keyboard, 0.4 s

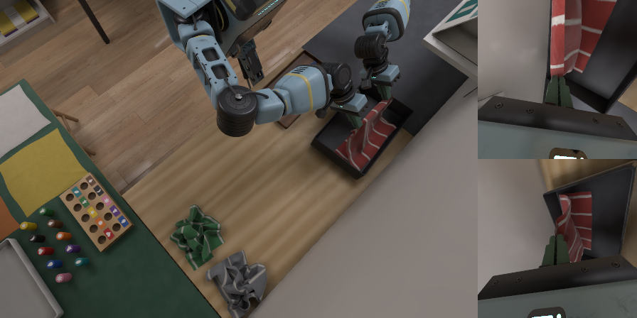R 380 810 402, 57 75 -34, -50 64 58, 2. L 513 847 528, 55 76 -36, -50 64 59, 2. Base. Camera 1004, 0 94 33, 100 0 0

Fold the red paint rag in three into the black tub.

R> a9 f15 w9 i2 q1 j2 z2 L> a6 f10 w6 i2 j3 x2
